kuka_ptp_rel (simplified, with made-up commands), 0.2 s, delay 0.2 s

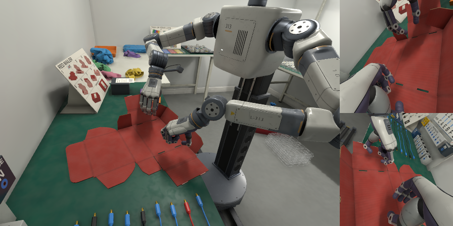R joints 63 40 -82 114 51 -55 27, 485 -42 104, 0 0 -100, 64 77 0, 30, tips 16 27 123, 21 71 125, 4 72 125, -12 75 122, -28 77 109. L joints 46 54 -71 115 48 -46 19, 483 142 55, 3 -3 -100, -71 70 -5, 26, tips 16 -18 107, 16 -76 108, 6 -44 74, -10 -40 66, -22 -39 59. Torso joints 730. Base. Camera 773 556 496, -45 -73 -52, -87 49 6

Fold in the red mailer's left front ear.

R: PTP_REL {A1 -2.06, A2 -0.63, A3 -0.67, A4 -1.96, A5 -2.05, A6 1.93, A7 -0.33}
R: GRIP(39.8)
L: PTP_REL {A1 -2.00, A2 2.85, A3 0.84, A4 1.66, A5 -1.92, A6 1.41, A7 2.35}
L: GRIP(28.1)
